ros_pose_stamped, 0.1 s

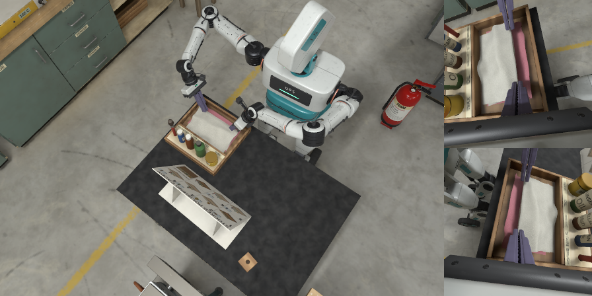R 319 -369 55, 17 49 -86, 98 -7 16, 2. L 330 -189 54, 12 -43 -89, -98 7 -16, 3. Base. Camera 1018 300 1698, -31 -26 -91, -55 83 -5
right_pose: {position: {x: 0.3186, y: -0.3692, z: 0.0546}, orientation: {x: -0.690, y: -0.672, z: -0.241, w: 0.118}}
right_gripper: {position: 0.0023}
left_pose: {position: {x: 0.3304, y: -0.1891, z: 0.0544}, orientation: {x: 0.651, y: -0.723, z: 0.206, w: 0.105}}
left_gripper: {position: 0.0026}
base: {forward: 0.0000, left: 0.0000, turn_left: 0.000}

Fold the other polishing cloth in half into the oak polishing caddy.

right_pose: {position: {x: 0.3103, y: -0.3691, z: 0.0465}, orientation: {x: -0.689, y: -0.672, z: -0.245, w: 0.114}}
right_gripper: {position: 0.0040}
left_pose: {position: {x: 0.3226, y: -0.1889, z: 0.0467}, orientation: {x: 0.650, y: -0.723, z: 0.210, w: 0.101}}
left_gripper: {position: 0.0057}
base: {forward: -0.0002, left: 0.0000, turn_left: 0.000}
